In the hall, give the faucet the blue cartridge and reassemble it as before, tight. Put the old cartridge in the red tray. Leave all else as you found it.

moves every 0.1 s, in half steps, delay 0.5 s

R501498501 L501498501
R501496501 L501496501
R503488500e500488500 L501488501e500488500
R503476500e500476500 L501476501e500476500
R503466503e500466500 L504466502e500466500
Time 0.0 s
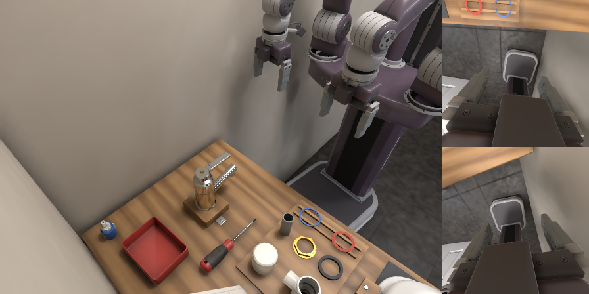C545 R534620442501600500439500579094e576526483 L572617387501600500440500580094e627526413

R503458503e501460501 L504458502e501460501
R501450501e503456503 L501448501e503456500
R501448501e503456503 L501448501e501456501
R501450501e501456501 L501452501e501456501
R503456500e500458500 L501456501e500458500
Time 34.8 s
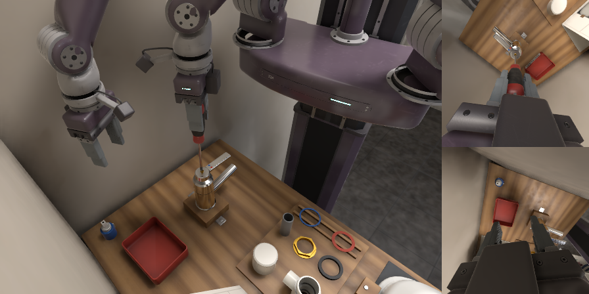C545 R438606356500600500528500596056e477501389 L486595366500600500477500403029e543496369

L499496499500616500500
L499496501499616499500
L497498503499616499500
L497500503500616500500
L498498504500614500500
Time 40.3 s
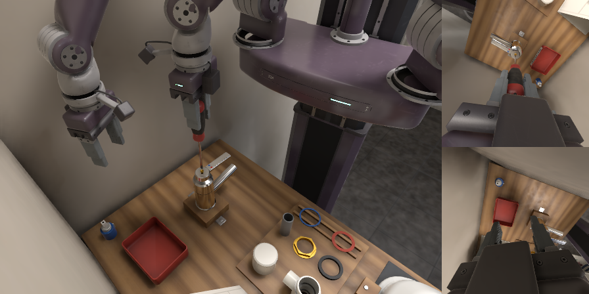C545 R438606356500600500528500596056e477500389 L486594365500600500445500416029e543496368

L499498501499616499500
L498498504500616500500
L498498504500614500500
L500498506500614500500
L501498507500616500500
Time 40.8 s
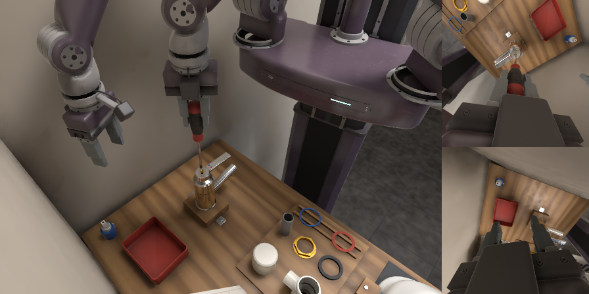C545 R438606356500600500528500596056e477500389 L485594365500600500401500512029e543497368

L503498506499616501500
L504498504497616500500
L505498506499616499500
L505498506500614500500
L507498504500614500500
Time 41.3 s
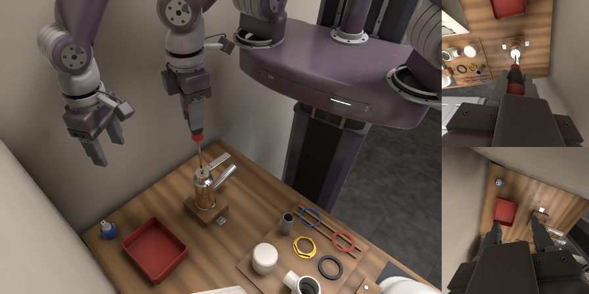C545 R438606356500600500528500596056e477500389 L483594366500600500467500594029e542498368

L508498503500616500500
L508498503500608500500
L506498503499566501500
L504498502499522501500
hold
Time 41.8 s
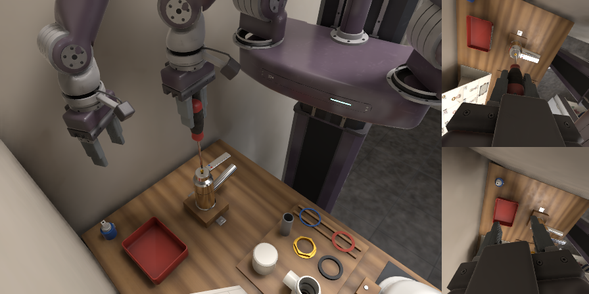C545 R438606356500600500528500596056e477500389 L484594367500600500570500571029e542498369

L503496500500500500500
hold
L503498500500504500500
L504504499500528500500
L506508497500550500500
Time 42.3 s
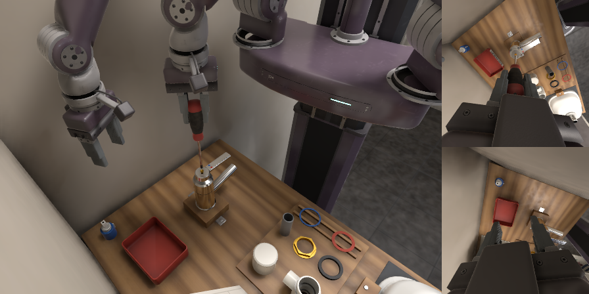C545 R438606356500600500528500596056e477500389 L485594368500600500600500505029e542497370

L507512499500536500500
L506514500500504500500
L501510501500454500500
L500504500500410500500
L500504497500390500500
